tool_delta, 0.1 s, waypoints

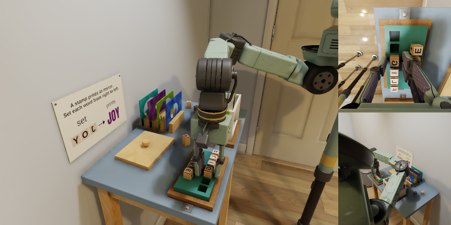R 89 370 430, 0 100 0, -91 0 42, 34. Base. Camera 420, -1 44 90, 100 3 0

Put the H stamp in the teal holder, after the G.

R500500485501500500500 B500500500
